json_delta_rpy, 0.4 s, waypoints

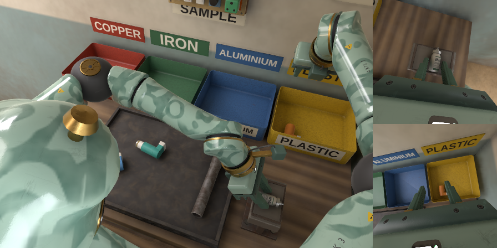R 733 -222 247, 51 8 -86, 17 -99 1, 49. L 431 -226 99, 7 -57 -82, -99 -11 -1, 32. Base. Camera 86 -189 711, 58 29 -76, 45 -89 0

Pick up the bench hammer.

{"right": {"position": {"x": 0.2, "y": 0.0, "z": -0.2}}, "left": {"position": {"x": 0.4, "y": 3.7, "z": 17.1}, "rotation": {"roll": -0.2, "pitch": -0.2, "yaw": 2.9}}, "base": {"forward": 0.1, "left": 0.0, "turn_left": 0.0}}
